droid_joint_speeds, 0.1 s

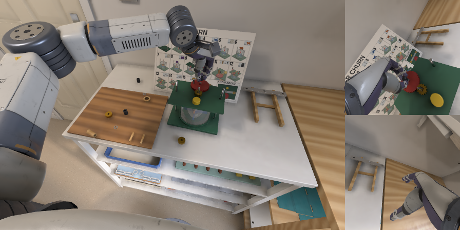R joints 133 74 -122 112 71 -78 65, 530 -412 232, 0 0 -100, 89 -46 0, 96, tips 15 -13 123, 24 106 124, 6 106 125, -10 40 66, -21 39 60. L joints 96 27 -90 91 77 -60 33, 612 9 180, 0 0 -100, -81 58 0, 6, tips 15 -35 124, 24 -57 125, 7 -55 126, -10 -43 56, -22 -42 51. Torso joints 645. Base. Head 12 51. Camera 125 16 531, 62 13 -77, 21 -98 0

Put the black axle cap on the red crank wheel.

[0.00, 0.00, 0.00, 0.00, 0.00, 0.00, 0.00, 0.00, 0.000, 0.000, 0.000, 0.000, 0.000, 0.000, 0.000, 0.000, 0.000, 0.000, 0.000, 0.000, 0.000, 0.000, 0.000, -0.04, -0.01, -0.02, 0.02, -0.05, 0.03, 0.04, 1.00, 0.000, 0.000, 0.000, 0.000, 0.000, 0.000, 0.000, 0.000, 0.000, 0.000, 0.000, 0.000, 0.000, 0.000, 0.000, 0.000, 0.000, 0.000, 0.00, 0.00, 0.00]
